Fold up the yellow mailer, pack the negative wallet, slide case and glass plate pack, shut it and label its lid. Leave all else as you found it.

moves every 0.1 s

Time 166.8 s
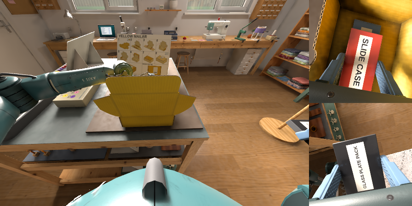C542 R609564287500596527600500500071e630554213 L492592340540592502505500400057e405541302 E500542

L500514500
L500507500
L500506500500500500515
L500504500
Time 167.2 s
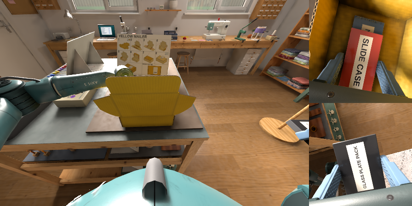C542 R609564287500596527600500500071e630554213 L493595340541591503505500400066e405543302 E500542

hold
hold
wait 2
R489501515e505485510 L500492499
R477502530500499500500e509473526 L500483499
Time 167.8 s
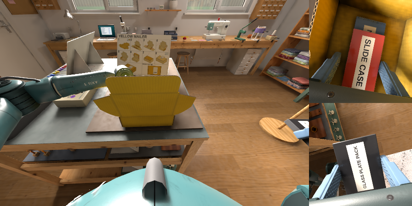C542 R607565290499596528600501499071e631552215 L492594340540591502505500400072e405543302 E500542

R471503537500495499500e510473536 L500477501
R470504540500490500500e507476543 L500475501
R468504543500483500500 L499473500
R466504545500477499500 L498472500
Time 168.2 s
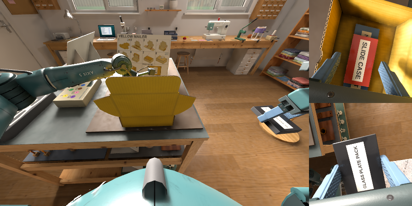C542 R594567307496596526599500515071e634540233 L492583340540591502505500400072e405538302 E500542

R464504547500474499500 L495472501
R464504548500473499500 L491472501499499500500
R462505550500472499500 L486472501497493499500
R460505550500471499500 L480473502494484499500
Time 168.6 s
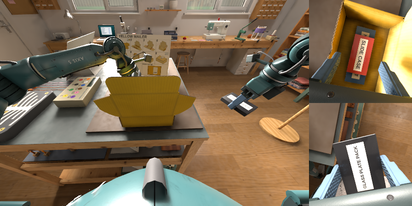C542 R577569327488597521585499552071e630531257 L488571340541591502510498401072e403533300 E500542

R456504546500471499500e473485556 L476475503490471499500
R450503539500470499500e469488553 L474477503486459499461
R443501525500470499500e467490547 L473478502484454498500
R437501511500471499500e466492541 L472478502483453497500
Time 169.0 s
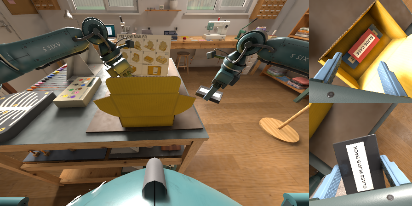C542 R556571343481597513554499584071e617526280 L477560341540591507560480423064e396527295 E500542

R436500501500471499500e465494536 L471478501483453496500
R437499497499471499500e463496533 L471478499483453495500
R438499496499472500500e459497532 L473479493483453493500e481489478
R439499496499475500500e457497529 L474481486482454492500e479490475
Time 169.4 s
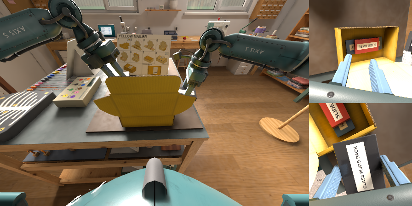C542 R528571343479598503513500599071e600524296 L465550340541590512591460488033e388522286 E500542

R441499495500482500500 L477484479482455492500
R444499496500490500500 L481488475482455492500
R447500496500496500500 L484490472482457491500
R450503497 L486492471482458490500
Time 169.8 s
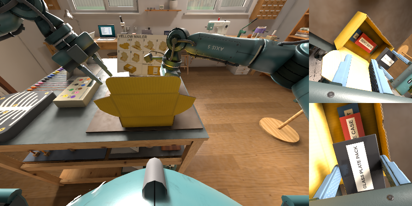C542 R503571341480598498495501600071e581523305 L456545330544588516569455557033e379521274 E500542

R460512497 L487493470482460490500
R474522498 L488493472482462489500
R487528499 L489494473483464489500
R496528500 L491496475484467490500
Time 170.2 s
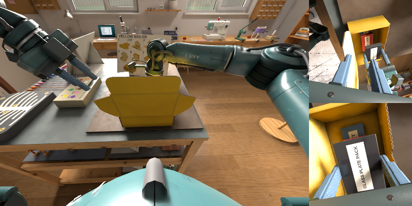C542 R490580339480598499495500600071e571527309 L451542317548586520517469594033e372524261 E500542

R500528500 L496500479489479493500
R501527500 L501505485494491497500
R501518500 L502505492498497499500
R501510500
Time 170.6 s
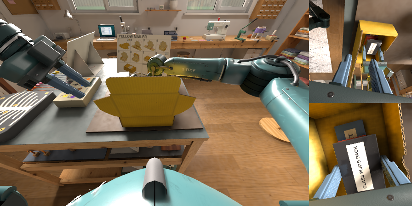C542 R490590339479598499495500600071e571532309 L450543310549584521495479598033e369526256 E500542

R501506500
R500506500500500500514
R500504500
R500501500
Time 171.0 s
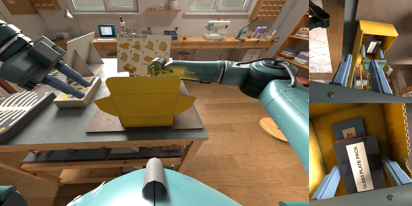C542 R490593339479598499495500600080e571533310 L450543310549584521495479598033e369526256 E500542

hold
hold
hold
R500490500e500491499
R500480500
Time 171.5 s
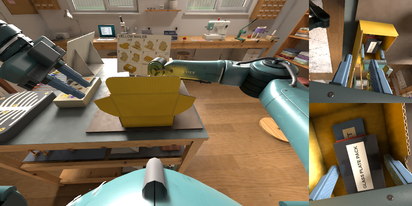C542 R490591340479598499495500600085e571532309 L450543310549584521495479598033e369526256 E500542

R499476500
R500476500
R501475500
R503474500
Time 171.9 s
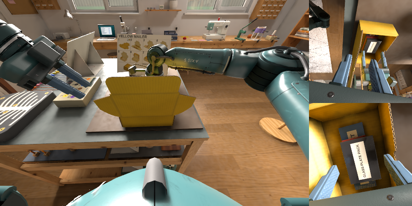C542 R490580340479598499495500600085e571526309 L450543310549584521495479598033e369526256 E500542

R507473501
R512473502499501500500
R516473503496506502500
R520475504490513505500
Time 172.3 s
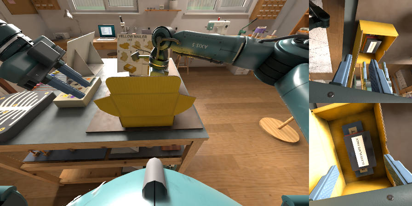C542 R495569340478598497499503600085e574522307 L450543310549584521495479598033e369526256 E500542

R522476504482524509500
R524478504475533511460
R525478505471537512460
R525477505469538512460
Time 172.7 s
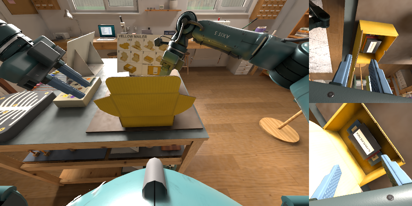C542 R505558342458588479539538584071e584524304 L450543310549584521495479598033e369526256 E500542

R526476503468537511461
R525476501466535510500e527505488
R524477495464533509500
R523478489463532509500
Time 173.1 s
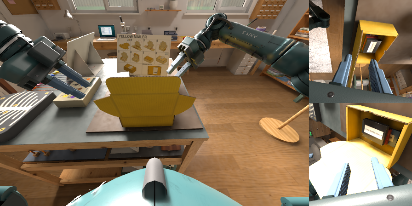C542 R517547343431566469561575524035e597527299 L450543310549584521495479598033e369526256 E500542

R519482480463530510500
R515485474462528510500
R511489471461525510500
R509491470461523510500
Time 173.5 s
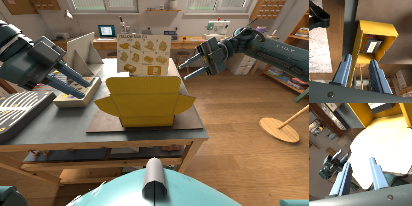C542 R524541333411536474545576454032e615533285 L450543310549584521495479598033e369526256 E500542

R508493470462521511500e532510458
R507494470463518512500e529508455
R506494471464515512500 Le501496499
R504496474467513511500
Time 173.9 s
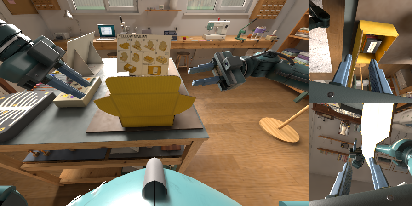C542 R527537320401509488514541410032e627537266 L450543310549584521495479598033e369526256 E500542

R500501479479508508500
R496506485490503504500
R496505492
hold
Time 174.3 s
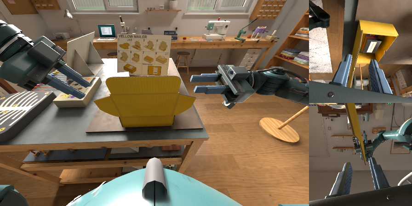C542 R526539313400500496504521402032e631539258 L450543310549584521495479598033e369525255 E500542

hold
R500500500500500500500
hold
R501500499 L501500500
R505500497500501500500 L505500500 B502502503
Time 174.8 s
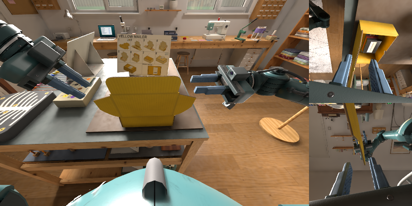C542 R526539313400500496504521402032e631539257 L450543310549584521495479598033e369525255 E500542

R511500494500502500500 L511500499500502500500 B504504508
R514500493500502500500 L513500498499503500500 B506506512
R513500492500502500500 L514500498499503500500 B506507513
R510500493500502500500 L511500499 B505506511
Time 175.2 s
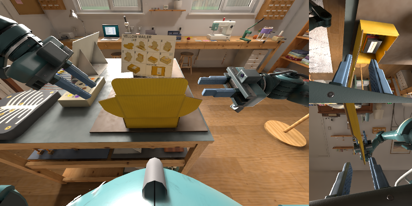C542 R532539310400500499501521402032e633539250 L455543310550585518499480598033e371523259 E500542

R506500496 L506500499
hold
hold
hold
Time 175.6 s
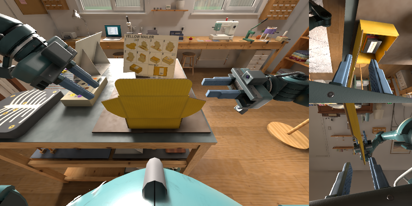C542 R533539309400500500500521402032e633539248 L457543309550585518499479598033e371523260 E500542

hold
R492500499500500500489 L505509501500500500489
R483500498 L511519503
R477500498 L514525504
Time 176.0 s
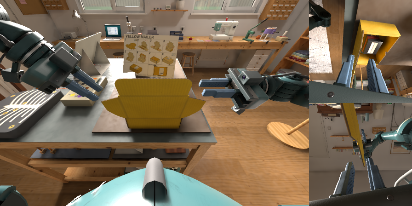C542 R530539308400500499500521402021e633539250 L459547310550585518499479598022e372523262 E500542

R476500498 L514526504
R478500498 L513525503501500500500
R481500498500500500478 L511521503501500500478
R488500499 L507512502
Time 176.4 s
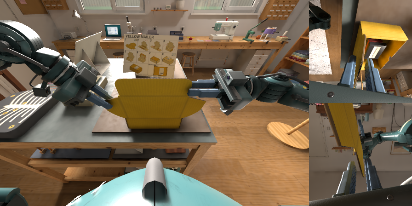C542 R520539307400500499500521402013e631540256 L465558312550585519499479598014e373525265 E500542

L503504501
hold
hold
hold
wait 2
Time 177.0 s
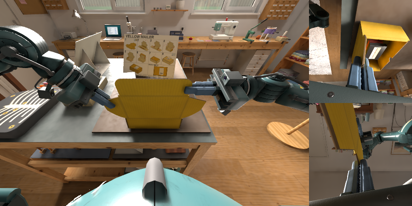C542 R519539307400500500500521402002e631540257 L466559312550585519499479598002e373525266 E500542

R500500500498500500500
R500500502490500500500
R500500506480499500500
R500500511467499500500 L500500501498500500500
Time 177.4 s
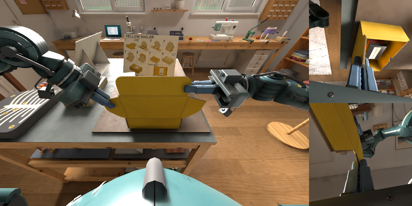C542 R519539309400500499501500400002e630539258 L466559312550585519499479598002e373525266 E500542

R500502515455500500500 L500500502497500500500
R500505516449500500500 L500500502497500500500
R500507516447500500500e495491511 L500500502498500500500
R500510515445500499500e494489512 L500500502497500500500
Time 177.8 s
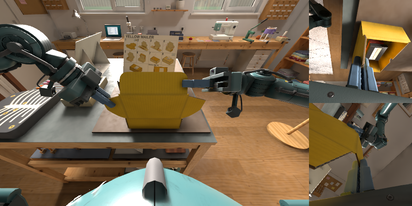C542 R519540316400499499501432427002e629537263 L466559313550585515499483599002e374525267 E500542

R500512513445500499500e495491510 L500500502497500500500
R500514509446500499500 L500500502497500500500
R500515507448500499500 L500500502497500500500
R500513504457499500500 L500500502
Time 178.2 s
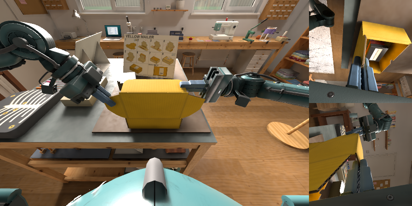C542 R519546320400500500500400497002e627534267 L466558314550586511499487599002e375524269 E500542

R499510501467499500500e496491506
R499509499472499499500e494478506 L500500501499500500500
R499507499475499499500e491469507
R499506499481499500500e488468509 L500500501498500500500
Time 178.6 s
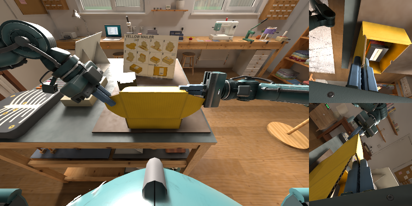C542 R519549320400500500500407537002e625526269 L466558314550586510499488599002e375524270 E500542

R499500503501499500500e491479507 L500500503496500500500
R499494507523499500500e495495506 L500500504495500500500
R499490508537499500500 L500500505494500500500
R499489507543499500524 L500500505495500500500
